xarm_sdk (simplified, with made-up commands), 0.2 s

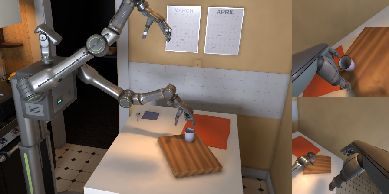R 709 56 1666, 0 0 -100, 100 0 0, 114, tips 18 -13 147, 25 124 148, 5 125 149, -15 125 145, -33 123 122. L 882 226 1063, 0 0 -100, -100 -2 0, 73, tips 18 5 148, 18 -118 150, 7 -52 88, -12 -48 79, -26 -47 71. Camera 1033 -1508 1992, -22 89 -39, 97 24 1
right.set_servo_cartesian([708.8, 55.7, 1666.0, -179.8, 0.1, 90.0])
right.set_gripper_position(850)
right.move_thumb(17.7, -12.7, 147.0)
right.move_index(25.1, 124.1, 148.4)
right.move_middle(4.7, 124.6, 149.1)
right.move_ring(-14.9, 125.1, 144.7)
right.move_little(-33.4, 123.0, 122.4)
left.set_servo_cartesian([881.9, 226.1, 1063.5, -179.7, -0.1, -89.1])
left.set_gripper_position(541)
left.move_thumb(17.8, 5.4, 148.4)
left.move_index(18.2, -117.9, 149.7)
left.move_middle(7.5, -52.1, 88.2)
left.move_ring(-11.7, -47.7, 78.7)
left.move_little(-25.6, -46.6, 71.0)

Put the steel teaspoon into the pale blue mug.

right.set_servo_cartesian([707.8, 57.0, 1666.4, -179.9, 0.1, 90.0])
left.set_servo_cartesian([829.1, 264.1, 1063.0, -180.2, 0.2, -87.6])
left.set_gripper_position(508)
left.move_thumb(17.8, 2.5, 148.4)
left.move_index(18.2, -113.8, 149.7)
left.move_middle(7.5, -51.1, 88.4)
left.move_ring(-11.7, -47.4, 78.3)
left.move_little(-25.5, -46.5, 70.3)
